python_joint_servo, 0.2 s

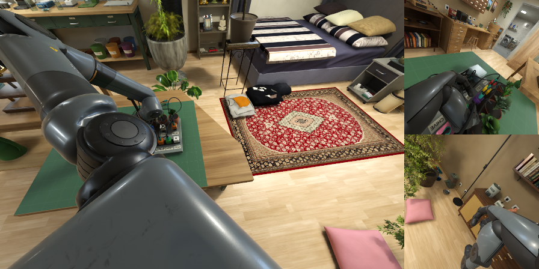R joints 135 94 -131 121 -90 106 -40, 391 -337 297, -1 0 -100, -20 -98 0, 28, tips 17 16 108, 27 77 109, 6 44 75, -13 40 67. L joints 61 112 -113 105 -110 85 56, 141 629 100, -14 82 -55, 92 31 23, 6, tips 18 -30 108, 25 -62 109, 6 -44 75, -13 -40 67. Torso joints 618. Base. Head 43 54. Camera 103 50 622, 42 40 -81, 68 -73 0
right.servo_j([2.353, 1.640, -2.285, 2.119, -1.575, 1.850, -0.699])
right.gripper.move(0.028)
right.move_thumb(0.017, 0.016, 0.108)
right.move_index(0.027, 0.077, 0.109)
right.move_middle(0.006, 0.044, 0.075)
right.move_ring(-0.013, 0.040, 0.067)
left.servo_j([1.057, 1.962, -1.976, 1.841, -1.914, 1.483, 0.985])
left.gripper.move(0.006)
left.move_thumb(0.018, -0.030, 0.108)
left.move_index(0.025, -0.062, 0.109)
left.move_middle(0.006, -0.044, 0.075)
left.move_ring(-0.013, -0.040, 0.067)
torso.move(0.618)
base.move(0.000, 0.000, 0.000)
head.move(0.752, 0.951)

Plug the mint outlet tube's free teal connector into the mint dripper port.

right.servo_j([2.352, 1.638, -2.285, 2.116, -1.574, 1.849, -0.700])
right.move_index(0.026, 0.077, 0.108)
left.servo_j([1.069, 1.995, -1.954, 1.868, -1.917, 1.518, 0.969])
left.gripper.move(0.005)
left.move_index(0.025, -0.061, 0.109)
left.move_middle(0.006, -0.044, 0.074)
left.move_ring(-0.013, -0.041, 0.067)
